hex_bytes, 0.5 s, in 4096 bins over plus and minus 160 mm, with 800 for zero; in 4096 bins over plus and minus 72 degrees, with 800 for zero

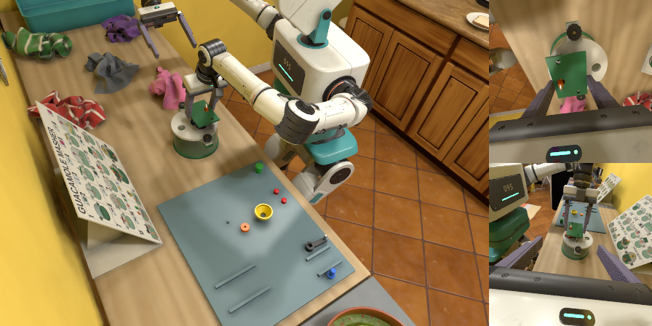R -198 651 1073, 49 43 -76, -84 0 -54, 128. L -103 754 884, -18 96 23, -85 -3 -52, 75. Base. Camera 893, 4 75 66, 100 -6 0

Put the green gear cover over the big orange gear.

8008008008008008000007EA7D880A8008008007DC800800800
